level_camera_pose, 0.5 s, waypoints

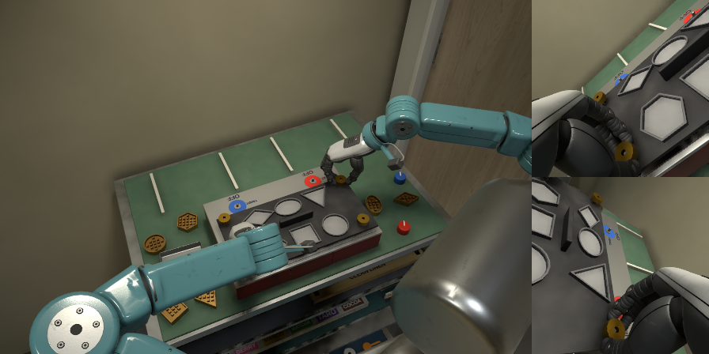R 155 749 684, 1 100 1, -96 1 26, 18, tips 15 30 124, 24 63 125, 6 63 124. L -56 750 464, 0 100 -1, 45 -1 -90, 17, tips 16 -31 124, 24 -63 125, 6 -63 124. Base. Camera 1683, -2 73 68, 100 3 0
R539687421501600501404501526018t500500500i500500500m500500500 L486688366500600499545499410017t500500500i500500500m500500500 B500500500

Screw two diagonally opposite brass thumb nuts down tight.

R538687421500600501458500591003t502516495i498490497m500494498 L486687366500600500460500408002t501480493i499508497m500508497
